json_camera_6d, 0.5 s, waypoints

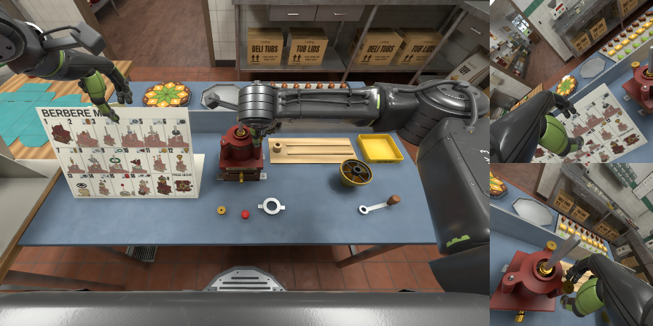R 42 -73 572, 0 58 82, 34 -77 54, 29, tips 15 25 124, 24 68 125, 6 69 125, -10 40 66, -22 39 60. L -274 -123 426, 0 58 81, 0 81 -58, 42, tips 15 -18 125, 24 -75 126, 6 -75 125, -9 -40 66, -21 -39 60. Base. Head 0 54. Camera 618, 0 -58 -81
{"right": {"position": [0.042, -0.073, 0.572], "rotation": [-0.941, -0.276, 0.195, 0.338, -0.769, 0.543], "gripper": 0.029, "thumb": [0.015, 0.025, 0.124], "index": [0.024, 0.068, 0.125], "middle": [0.006, 0.069, 0.125], "ring": [-0.010, 0.040, 0.066], "little": [-0.022, 0.039, 0.060]}, "left": {"position": [-0.274, -0.123, 0.426], "rotation": [1.000, -0.003, -0.003, 0.000, 0.814, -0.581], "gripper": 0.042, "thumb": [0.015, -0.018, 0.125], "index": [0.024, -0.075, 0.126], "middle": [0.006, -0.075, 0.125], "ring": [-0.009, -0.040, 0.066], "little": [-0.021, -0.039, 0.060]}, "base": [0.000, 0.000, 0.000], "head": [0.002, 0.949]}

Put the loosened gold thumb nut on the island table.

{"right": {"position": [0.041, -0.073, 0.572], "rotation": [-0.941, -0.277, 0.195, 0.338, -0.769, 0.543], "gripper": 0.021, "thumb": [0.016, 0.028, 0.125], "index": [0.024, 0.066, 0.125], "middle": [0.006, 0.062, 0.125], "ring": [-0.010, 0.040, 0.066], "little": [-0.021, 0.039, 0.060]}, "left": {"position": [-0.273, -0.123, 0.425], "rotation": [1.000, -0.001, -0.002, 0.000, 0.814, -0.580], "gripper": 0.042, "thumb": [0.015, -0.018, 0.124], "index": [0.024, -0.075, 0.126], "middle": [0.006, -0.076, 0.125], "ring": [-0.010, -0.040, 0.066], "little": [-0.021, -0.039, 0.060]}, "base": [0.000, 0.000, 0.000], "head": [0.002, 0.949]}
